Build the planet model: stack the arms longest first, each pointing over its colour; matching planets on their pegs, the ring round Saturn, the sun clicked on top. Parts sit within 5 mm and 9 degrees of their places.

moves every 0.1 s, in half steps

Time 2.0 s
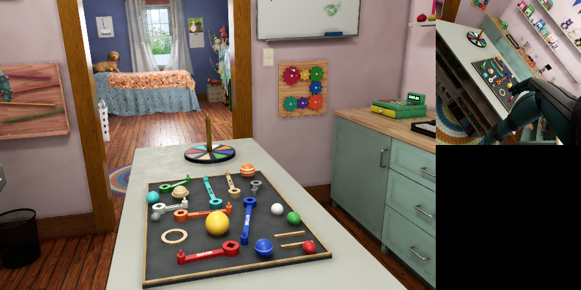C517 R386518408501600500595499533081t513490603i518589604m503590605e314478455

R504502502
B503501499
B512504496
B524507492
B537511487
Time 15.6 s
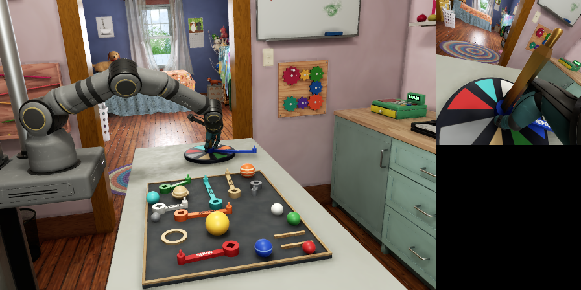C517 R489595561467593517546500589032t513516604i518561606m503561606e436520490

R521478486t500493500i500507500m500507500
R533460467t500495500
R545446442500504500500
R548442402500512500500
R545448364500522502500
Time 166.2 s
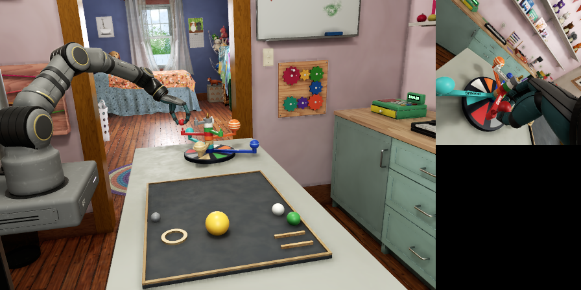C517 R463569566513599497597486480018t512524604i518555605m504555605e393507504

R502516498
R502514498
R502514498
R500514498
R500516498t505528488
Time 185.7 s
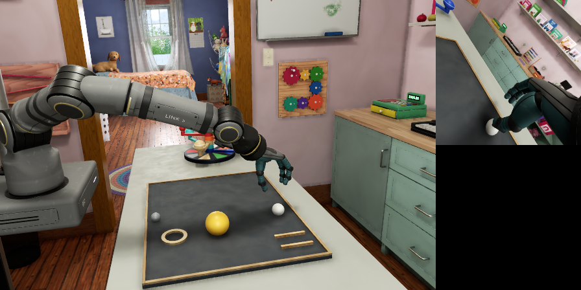C517 R532584439512599507587486547042t513512604i518567606m504566605e430519416

R512560455
R504542482
R501524494
R500512498500500500500
hold
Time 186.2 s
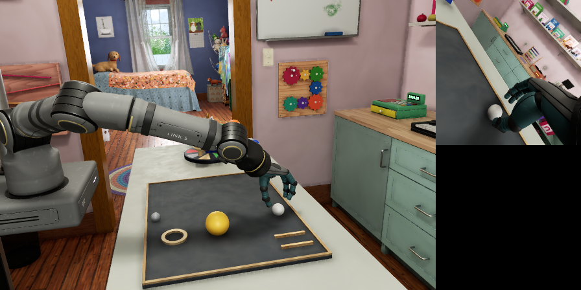C517 R533591435512599507587486548042t513512604i518567606m504566605e431527414

hold
hold
R500514500
R500526502
R500536502
R500540502
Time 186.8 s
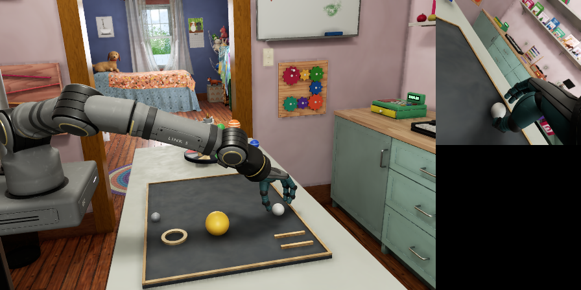C517 R533594435512599507587486548042t513512604i518567606m504566605e432528414

R500530502
hold
hold
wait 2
Rt500503500i500497500m500497500
Rt500508500i500491500m500491500
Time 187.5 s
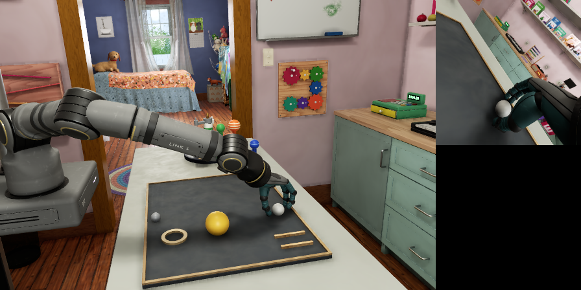C517 R533597435512599507587486548041t513513604i518566606m504566605e432530414

Rt500512500i500488500m500488500
Rt500511500i500487500m500487500
Rt500511500i500493500m500494500
Rt500503499i500496499m500499499
Rt501511496i499493497m500498497
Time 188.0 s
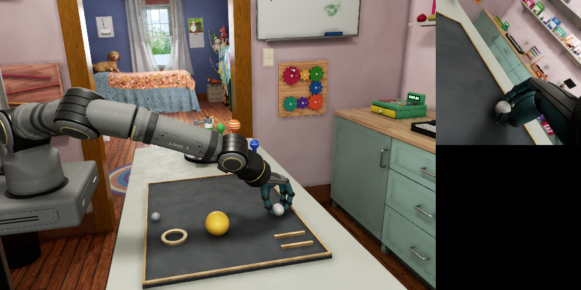C517 R533597435512599507587486548024t513520606i518556606m504556606e432530414

Rt501518494i499488496m500495497
R500502500t502520494i499488496m500494498
R500492502t502520494i499486496m500493498
R499480506
R492464525
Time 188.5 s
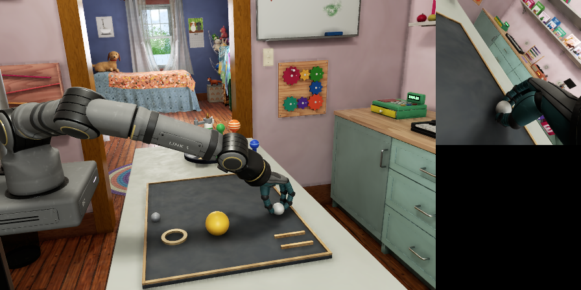C517 R533596436512599507587486548022t513521604i518556606m503555605e432529414

R484452551498502502500
R475442586498504504500
R466438617497506506500
R459436640497506508500
R454438652495506508500
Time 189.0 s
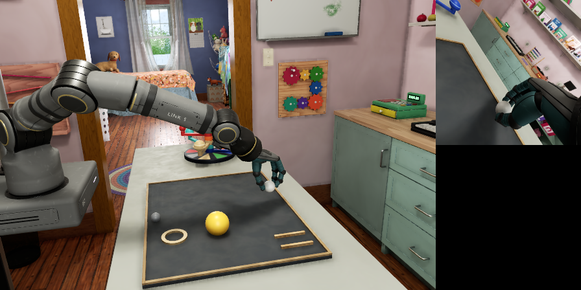C517 R529585451509599505588489546022t513521604i518556606m503555605e430515421

R451440657495506510500
R451442659495504510500
R451444661
R451446663497502508500
R451448663
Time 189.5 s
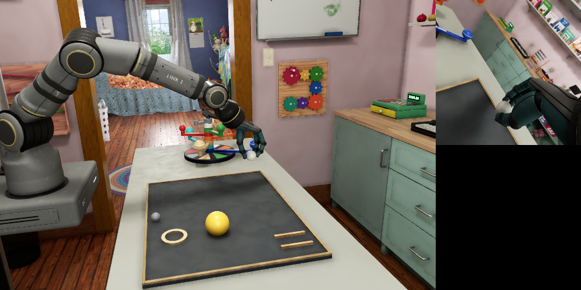C517 R520575480504600502590496544022t513521604i518556606m503555605e428500440

R451448663499500506500
R451448663498498502500e481478582
R449448663500494502500e482486576
R449450663500492500500e484492574
R449452663502490498500e486500573
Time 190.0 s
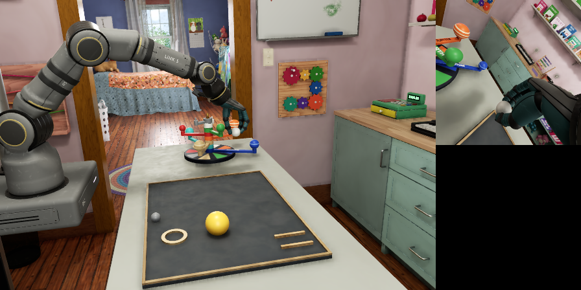C517 R511565511501600501589498546022t513521604i518556606m503555605e425496456

R449454663502490496500e488506573
R447456663503488494500
R447458663505486494500
R447462663505484492500
R447468665505484492500
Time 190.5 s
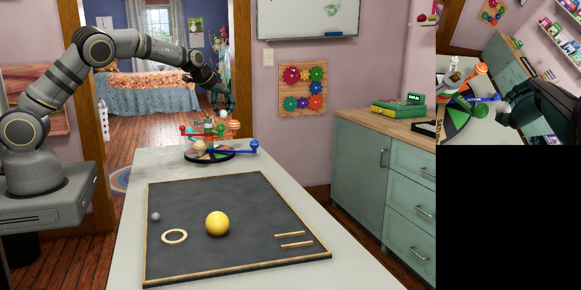C517 R503557539504600503585495552021t513521604i518555606m503555605e423498470

R447474663507484491500t501519494
R449488657507486491500
R452502646507488491500
R462524618505490494500
R473542585505492494500
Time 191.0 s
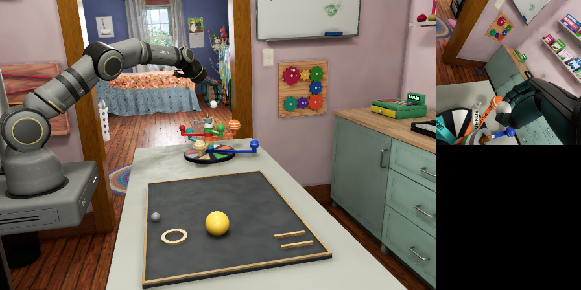C517 R493554571509599507579489560021t513521604i518555606m503555605e422509487

R484548547504494496500
R492548523
R499534506
hold
hold
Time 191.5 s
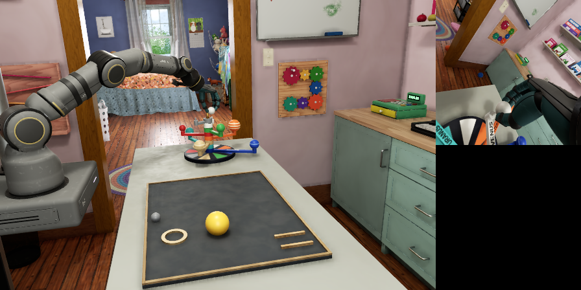C517 R491561577511599508578486561021t513521604i518555606m503555605e422513491

hold
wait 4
R500500496
hold
hold
hold
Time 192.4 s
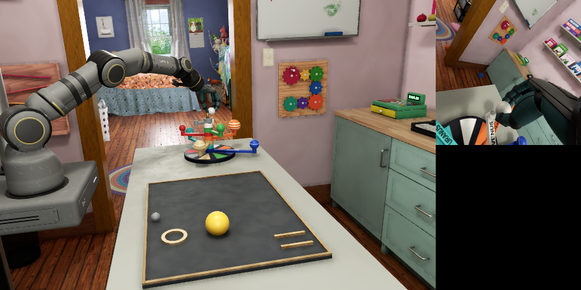C517 R491561577511599509578486562021t513521604i518555606m503555605e422513491

hold
R500506502496500502500
R500510504490500503500
R500514504
R500514502
R502512498
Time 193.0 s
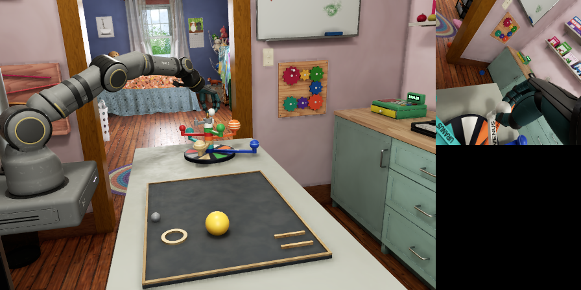C517 R491563578510599505578490562021t513521604i518555606m503555605e423517493

R500512498
R500512498
R500514498
hold
hold
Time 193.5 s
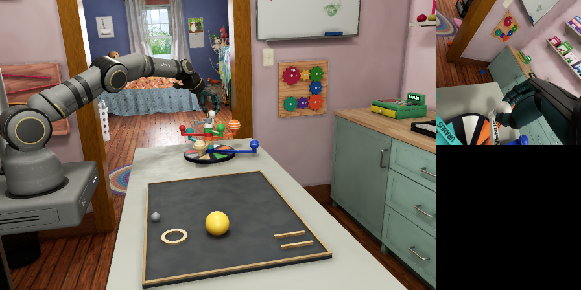C517 R492564578510599504578490562021t513521604i518555606m503555605e423517493

hold
R500512500494500502500
R500516500492500503500
R500522500492500503500
R500522498
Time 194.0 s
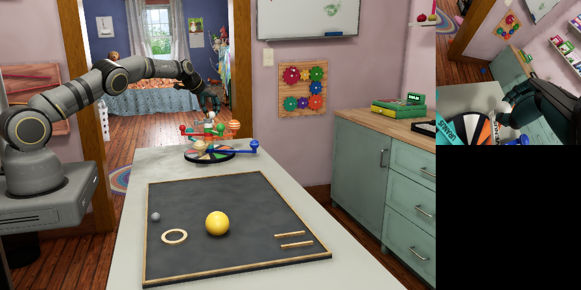C517 R492566578509600502578492562021t513522604i518556606m503555605e423520495

R500524496
R500524496
R500520496498500500500
hold
R500504496
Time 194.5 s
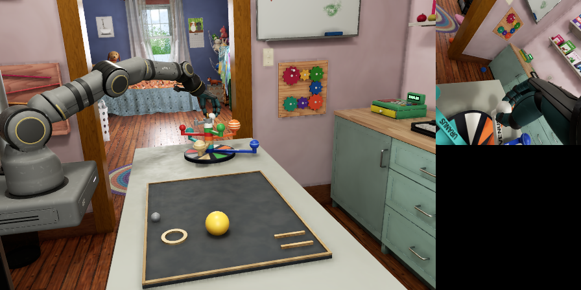C517 R491567578509600501578492562021t512522604i518556606m503555605e423521495

R500496498t501518495i499485495
R500496498
hold
hold
hold
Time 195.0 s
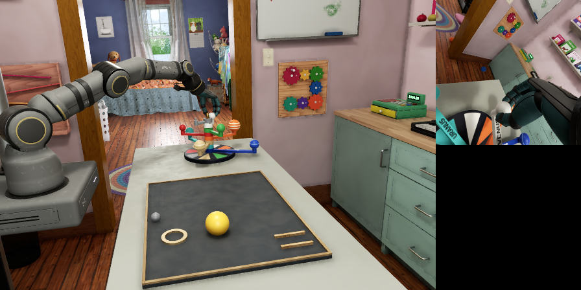C517 R491567578509600500578493562021t512522604i517555606m503555605e423521495

hold
R500500498t500510498i500493498m501497499
R500498498t500501500i500500501m500499500
Rt500499500i500501500m500501500
R500498498t500499500i500501500m500502500
Rt500498499i500502499m500502499
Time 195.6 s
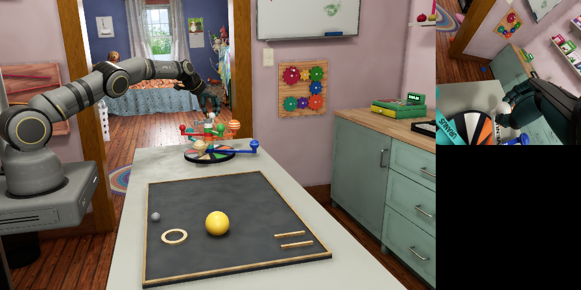C517 R491566578509600500578493562025t512519605i518557606m503557605e423521496

R500498498t500498500i500503500m500503500
R500488498t500493500i500509499m500508500
R500474496t501494500
R499454488t501496500i500505499
R496438474i500501500
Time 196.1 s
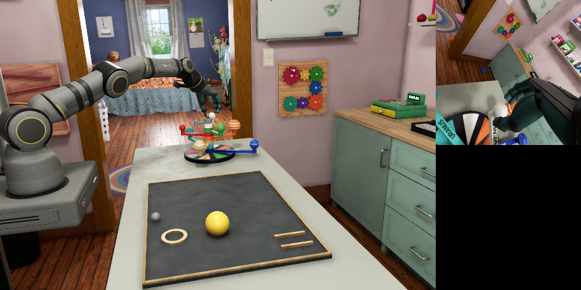C517 R491563578509600500578493562039t513513604i518566605m503565605e422521496

R489436443498498502500m501501500
R480446407497496506500
R473466372495490508500e490372382
R467488346491486511500
R462508335489480513500
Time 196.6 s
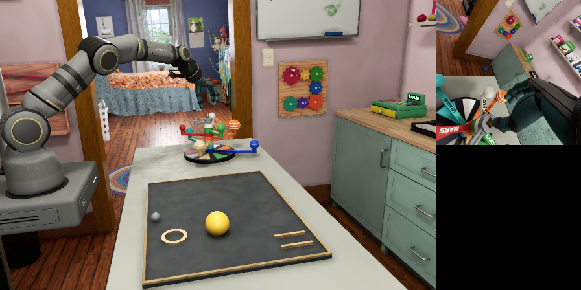C517 R488554562506600499576496565040t513513604i518565605m504566605e421501480

R460524329487476515500
R462534329487472515500
R462540329487470515500
R464544328487470513500
R462546331489470513500
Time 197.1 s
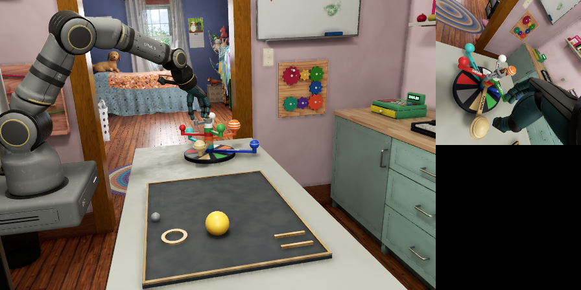C517 R481559530498600491564508577040t513513604i518565605m504566605e415489458

R462550331491470511500e460474407
R462552333493470509500e460480409
R464554332497470506500
R464554332498470504500
R464554332502470504500
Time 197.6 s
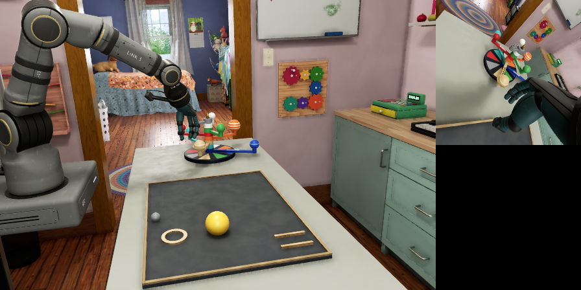C517 R474567502496599487549514586040t513513604i518565605m504566605e407485441

R464554332504472502500
R462554333508472501500
R462554331510472499500
R462554331512472499500
R464556332512474499500
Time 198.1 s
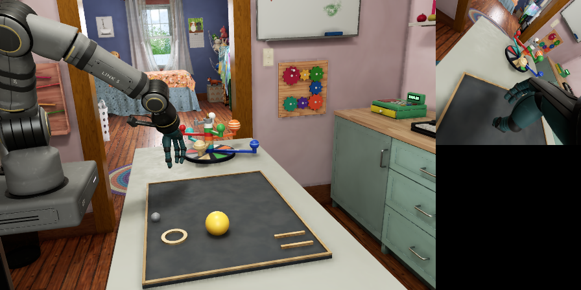C517 R466578468498600491531510595040t513513604i518565605m504566605e400489422

R464558334512476499500
R465560340512482499500
R468558356512488499500
R472554380510492499500
R481546415
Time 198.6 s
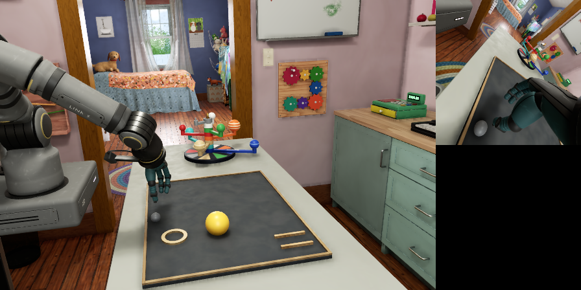C517 R460588440500600499520501598040t513513604i518565605m504566605e393499404

R488538449
R494526474
hold
hold
hold
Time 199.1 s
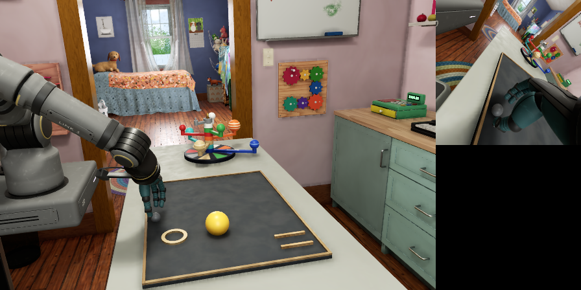C517 R458592433500600500519500598040t513513604i518565605m504566605e392503401

hold
hold
hold
R502504502
R502504504
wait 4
R502512500t500502500i500499500
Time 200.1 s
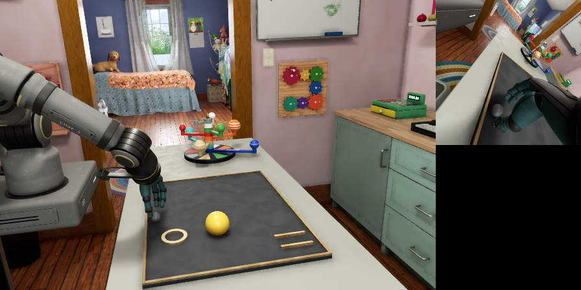C517 R458592434500600500519500598040t513513604i518565605m504566605e392503401

R502524502t500508499i500495499m500497499
R500534502t500502500i500499500m500499500
R500536502t500508499i500495500m500497500
R500528502t500498501i500501501m500499501
Ri500501500
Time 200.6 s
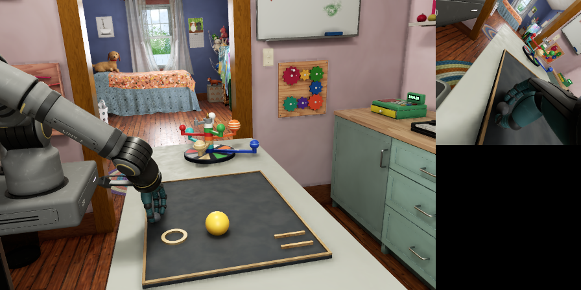C517 R458597434500600500519500598032t513518604i518562605m504563605e394505400

hold
hold
hold
Rt500504499i500498500m500496499
Rt500507499i500495500m500494499
Rt500506500m500495500
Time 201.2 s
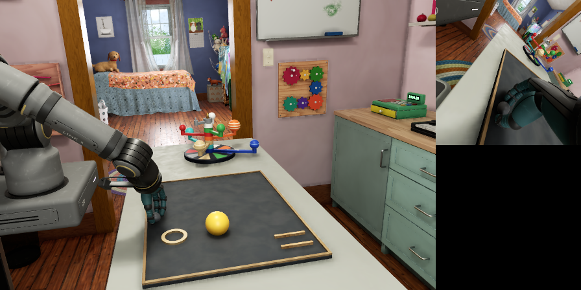C517 R458598434500600500519500598027t513520604i518560605m504559605e394505400

Ri500495500m500496500
Rt500503500i500496500m500496500
Rt500504500i500496500m500495500
Rt500505500i500495500m500495500
Rt500499500i500501500m500498500
Rt500507498i500496499m500499499
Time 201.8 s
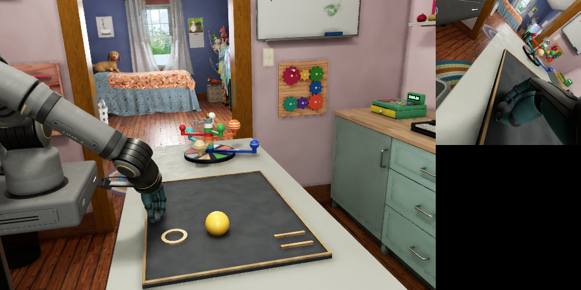C517 R458598434500600500519500598020t513522605i518556606m504554606e394505400

Rt501515495i500492497m500497498
R502502500t501517494i500490497m500496498
R502492502m500495498
R503478508t502515495i499489497m500494498
R504460530
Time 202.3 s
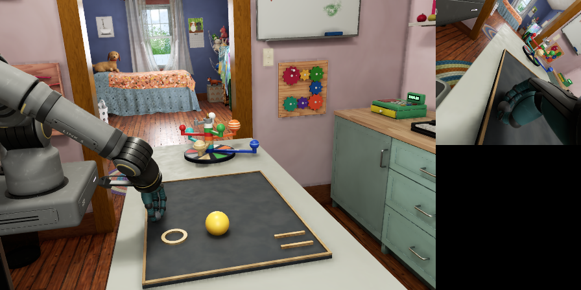C517 R458597434500600500519500598017t513525604i518555605m504554605e394505400

R509448559
R516438599500502500500
R521434633
R525436656502504500500
R526438668502504500500
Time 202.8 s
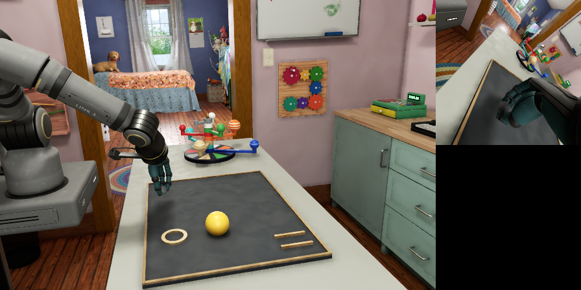C517 R461585451500600499520501598017t513525604i518555605m503554605e396497408

R524442673502506500500t502517495i499488496m500494498
R526444674
R525446677502506500500
R527446676t502518494
R527448676502506498500
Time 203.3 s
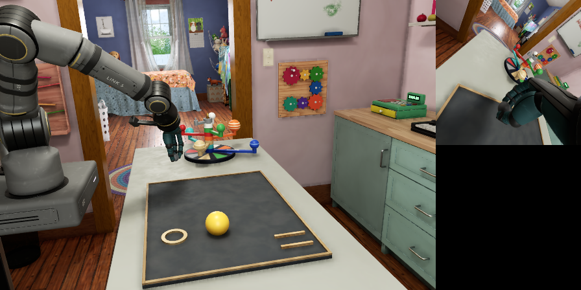C517 R466574483499600500523500597017t513525604i517555605m503553605e405490422

R527448676502506498500
R527450678500506498500
R527450678502506500500
R527450678
R527452678502506500500
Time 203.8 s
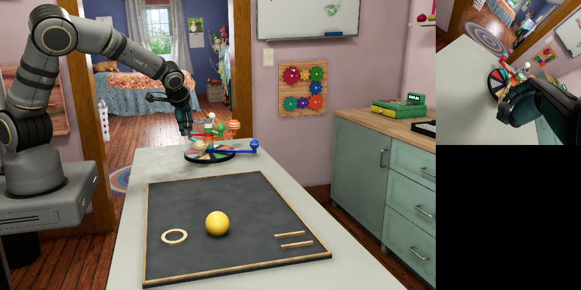C517 R471566513499600499526501597017t513525604i517555605m503553605e415489441

R527454676
R526460670500504498500
R522468651
R520480625
R515496587
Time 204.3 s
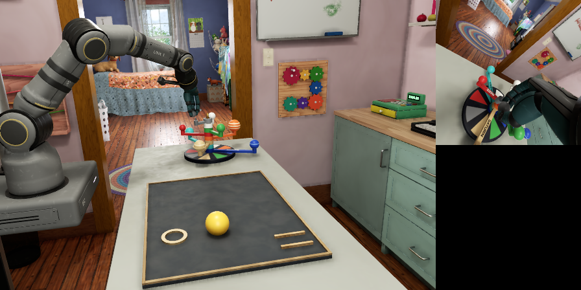C517 R476557547499600500528500596017t513525604i517555605m503553605e423495461

R510508551
R506512524
R503510508
hold
hold
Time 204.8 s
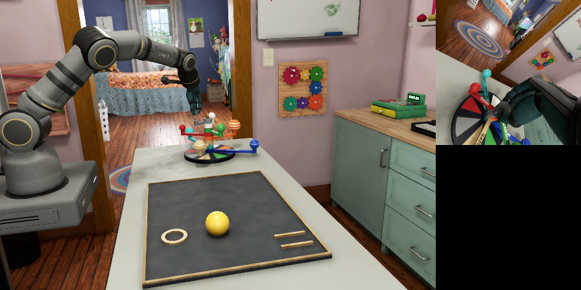C517 R477558554500600500528500596017t513525604i517555605m503553605e425499467

hold
hold
hold
hold
R500500496
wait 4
R500506496504500496500t502525490i500483494m501491496
R498512494505500494500t503527489i500481493m501490496
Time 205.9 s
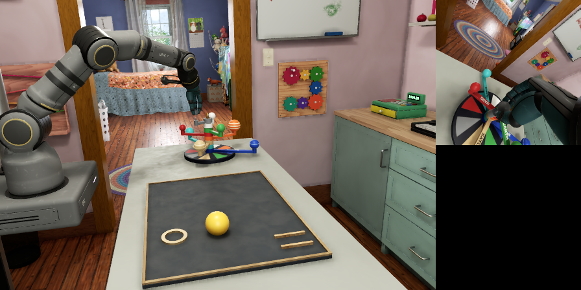C517 R477558553500600500528500596016t513525604i518555605m503553605e425499466

R498514494m501489495
R498514496t503528488
R500514498t503521492i497487495m500491496
R502512498t503520493i497489496m500492497
R502514498t504520493
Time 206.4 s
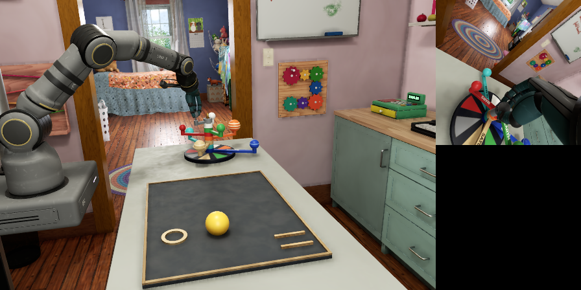C517 R477560553503600502528497596015t512525604i519553605m503553605e425498465

R502514498
hold
hold
Rt503523491i498486494m501491496
Rt503521492i498487495
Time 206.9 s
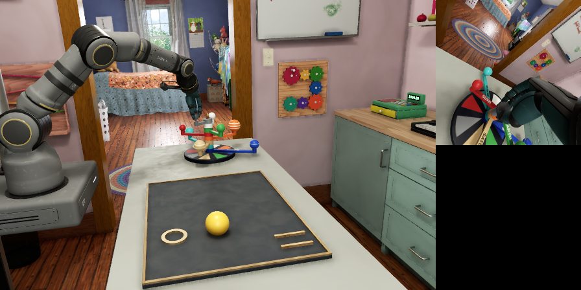C517 R477561553503600502528497596016t513525604i519553605m503553605e425498465

hold
Rt503520493m501492497
R500504498500500498500
R500508498504500496500
R498514496505500492500
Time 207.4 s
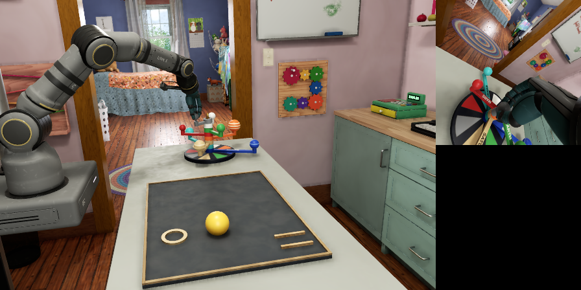C517 R477562553503600502528497596016t513525604i518553605m504553605e425498465

R498520496
R500522498t502523491i499486495
R502524498t502526489i499484494m500491496
R502526498t503528488i499482493m500490496
Ri498482493
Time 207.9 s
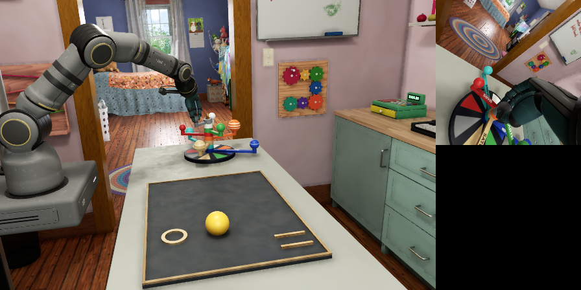C517 R477564553507600504528494596015t514525604i519553605m503553605e425498464

hold
R502506498
R502498498
hold
hold
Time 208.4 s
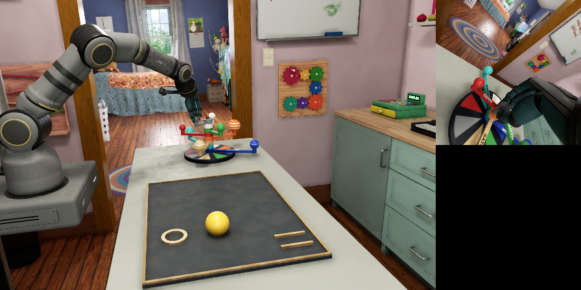C517 R477564553507600504528494596015t514525604i517554605m503553605e425498464

R500500496
hold
hold
hold
hold
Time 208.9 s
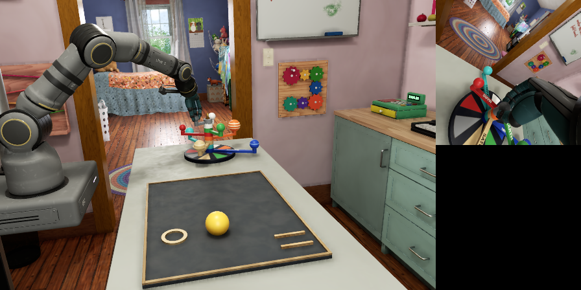C517 R477564553507600504528494596015t514526604i517554605m503553605e425498464

hold
R500504498t501521492i500486495m501492497
R500502498t500507498i500495499m501497499
Rt500499500i500501500m500501500
R500502498t500499500i499501500m500501500
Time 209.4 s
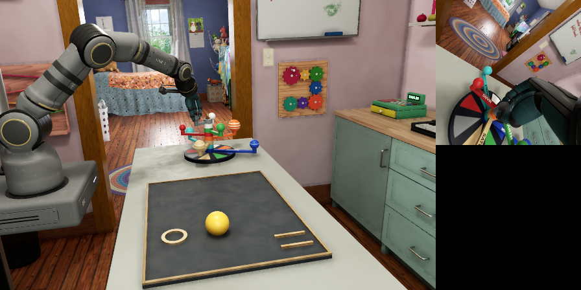C517 R477563553507600504528494596017t513524604i518555605m503554605e425498464

Rt500499500i499502500m500502500
R500500498t500498500i499502500m500502500
R500490498t500494500i500505500m500505500
R500480498t500493500i500507500m501507500
R500470498i501505500
R500468498i501501500m501502500
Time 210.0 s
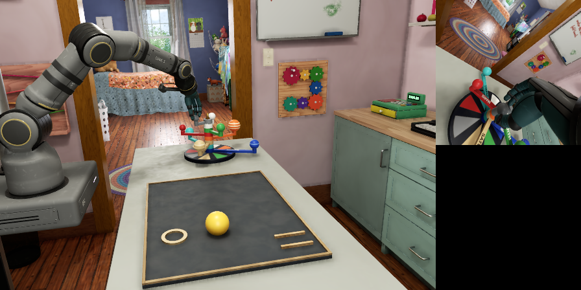C517 R477561553507600504528494596032t513517604i517563605m503562605e424497464

R502476498
R502486498i500499500
hold
hold
hold
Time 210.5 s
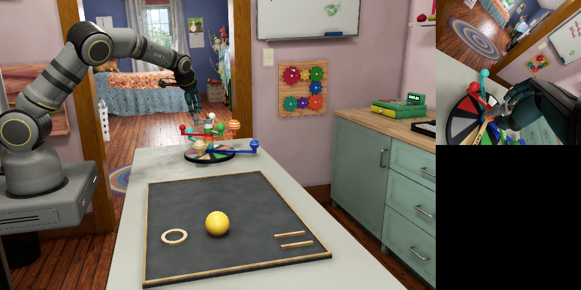C517 R477558553507600504528494596033t513516604i518562605m504562605e423496464

hold
R500492498t500505500i500495500m500495500
R502482500500502500500
R506466503500506502500i500495500m500495500
R517460511498514504500t499504500i500495500m500495500
R534470521497524506500t499504500i500495500m500496500
